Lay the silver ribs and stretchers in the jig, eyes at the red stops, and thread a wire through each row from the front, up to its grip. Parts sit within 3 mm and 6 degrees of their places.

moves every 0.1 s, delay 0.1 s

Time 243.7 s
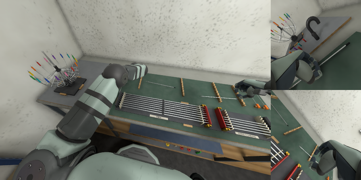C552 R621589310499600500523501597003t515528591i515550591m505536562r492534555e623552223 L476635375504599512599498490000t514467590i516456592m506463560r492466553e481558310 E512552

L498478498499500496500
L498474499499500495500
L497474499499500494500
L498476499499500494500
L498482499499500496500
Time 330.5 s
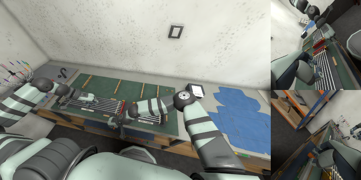C552 R464662295500600497403501524008t513528605i520548606m505548606r492535550e552582296 L429634323501600500403501478003t514472591i515449592m505463562r492466555e378580263 E512552

R502500502
R501499502
R501499503
R502499503
R502500503
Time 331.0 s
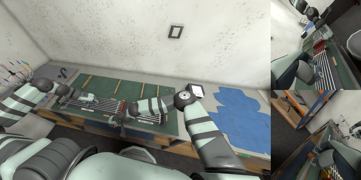C552 R465662298500600497403501524008t513528605i520548606m505548606r492535550e552581296 L429634323501600500403501478003t514472591i515449592m505463562r492466555e378580263 E512552

R502500503
R501499503
R501499503
R501499502
R502500502
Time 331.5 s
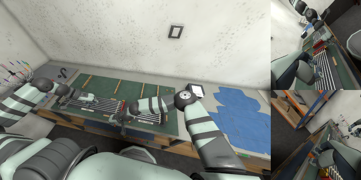C552 R465662300500600497403501524008t513528605i520548606m505548606r492535550e553581297 L429634323501600500403501478003t514472591i515449592m505463562r492466555e378580263 E512552

R502500503
R502499503
R502499503
R501499503
R501500503
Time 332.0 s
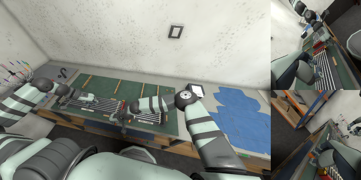C552 R466662302500600497403501524008t513528605i520548606m505548606r492535550e553581297 L429634323501600500403501478003t514472591i515449592m505463562r492466555e378580263 E512552

R501500503
R502499502
R502499502
R501499503
R501499504e500503500
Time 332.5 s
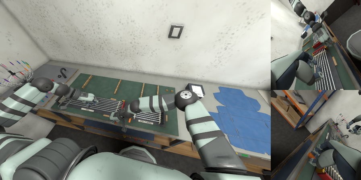C552 R466662304500600497403501524008t513528605i520548606m505548606r492535550e553581297 L429634323501600500403501478003t514472591i515449592m505463562r492466555e378580263 E512552

R502499504
R502499504
R501499504
R501500503
R502499504
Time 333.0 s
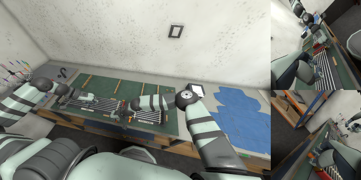C552 R467661307500600497403501524008t513528605i520548606m505548606r492535550e554580297 L429634323501600500403501478003t514472591i515449592m505463562r492466555e378580263 E512552

R502499504
R502499504
R501500504
R501500504
R502499504
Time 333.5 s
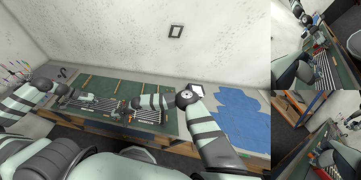C552 R467661309500600497403501524008t513528605i520548606m505548606r492535550e554580297 L429634323501600500403501478003t514472591i515449592m505463562r492466555e378580263 E512552

R502499505
R501499504
R501499502
R501499499
hold
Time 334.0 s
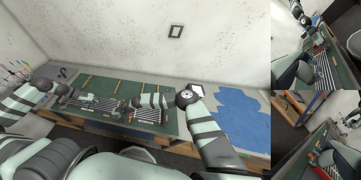C552 R468661312500600497403501524008t513528605i520548606m505548606r492535550e554580297 L429634323501600500403501478003t514472591i515449592m505463562r492466555e378580263 E512552

Rt500508497i499497499
hold
hold
hold
Rt501508498
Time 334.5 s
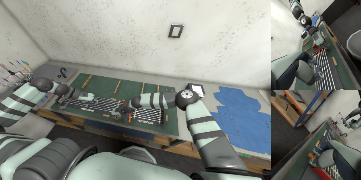C552 R468661311500600497403501524008t512528604i520548606m505548606r492535550e554580297 L429634323501600500403501478003t514472591i515449592m505463562r492466555e378580263 E512552

Rt500504499i500498499m500498499
Rt500499500i500501500m500501500
hold
Rt500499500i500501500m500501500
Rt500499500i500501500m500501500
Rt500499500i500502500m500502500
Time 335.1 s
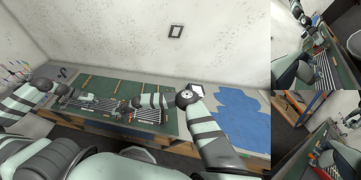C552 R468661311500600497403501524011t512526605i520549606m506550606r492535550e554580297 L429634323501600500403501478003t514472591i515449592m505463562r492466555e378580263 E512552

Rt500495500i500506500m500506500r500500501
Rt500496500r500499503
Rt500497500r500499504
Rt500501500r500499504
hold
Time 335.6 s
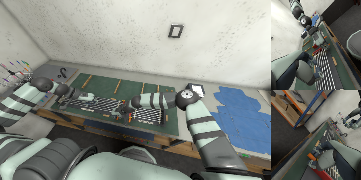C552 R468661311500600497403501524021t512522605i520555606m506555606r492534553e554580297 L429634323501600500403501478003t514472591i515449592m505463562r492466555e378580263 E512552

hold
R500498498r500500501
R500495497
R500490496
R500486496i500499500m500499500
R500480496t500497500i500502500m500502500
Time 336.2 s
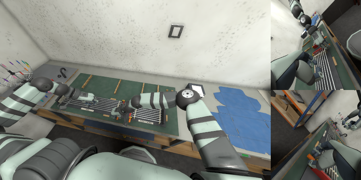C552 R468659311500600497403501524019t512524605i520555606m506556606r492534555e554578297 L429634323501600500403501478003t514472591i515449592m505463562r492466555e378580263 E512552

R501474496t500494500i500506500m500506500
R501470497t500492500i500508500m500508500
R501467497e503480499
R500470497m500503499e502485499
R500475497
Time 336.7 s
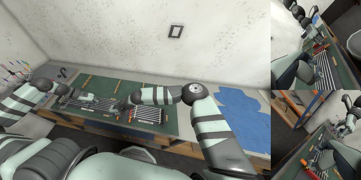C552 R467645309500600497403501524033t512517605i520562606m506562606r492534555e556569297 L429634323501600500403501478003t514472591i515449592m505463562r492466555e378580263 E512552

R500482498
R501489499
R501494499
hold
hold
